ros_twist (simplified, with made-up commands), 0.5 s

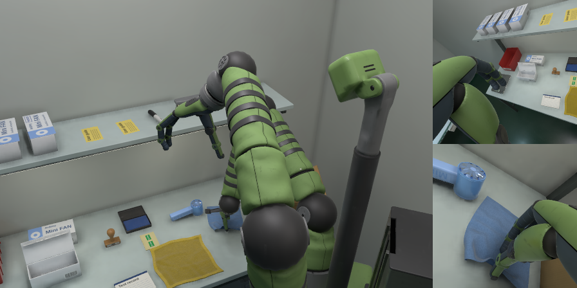R 427 -505 22, -5 -10 -99, 41 -91 7, 11, tips 16 22 147, 15 61 144, 6 34 76. L 361 -13 708, 0 0 -100, -100 0 0, 118, tips 15 27 141, 23 -110 144, 6 -110 144. Camera 14 813 1283, 28 -80 -53, -94 -34 1

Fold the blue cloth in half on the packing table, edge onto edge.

right_twist: {linear: {x: 0.001, y: -0.003, z: 0.031}, angular: {x: 0.00, y: 0.00, z: 0.00}}
right_gripper: {position: 0.015}
right_thumb: {thumb_x: -0.001, thumb_y: 0.003, thumb_z: 0.001}
right_index: {index_x: 0.000, index_y: 0.000, index_z: 0.000}
right_middle: {middle_x: 0.001, middle_y: -0.003, middle_z: 0.004}
left_twist: {linear: {x: 0.000, y: 0.000, z: 0.000}, angular: {x: 0.00, y: 0.00, z: 0.00}}
left_gripper: {position: 0.118}
left_thumb: {thumb_x: 0.000, thumb_y: 0.000, thumb_z: 0.000}
left_index: {index_x: 0.000, index_y: 0.000, index_z: 0.000}
left_middle: {middle_x: 0.000, middle_y: 0.000, middle_z: 0.000}
